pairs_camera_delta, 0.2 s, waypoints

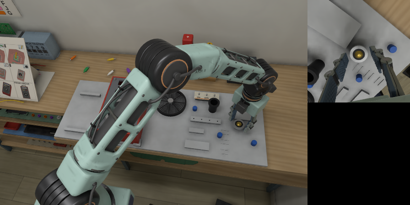R 335 76 895, 9 57 82, 63 60 -48, 58. Base. Camera 862, -9 -56 -82

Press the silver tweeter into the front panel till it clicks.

position x=+0 y=+0 z=+0 rotation rx=+0.0 ry=+0.1 rz=+0.0 | base forward=+0 left=+0 turn_left=+0.0
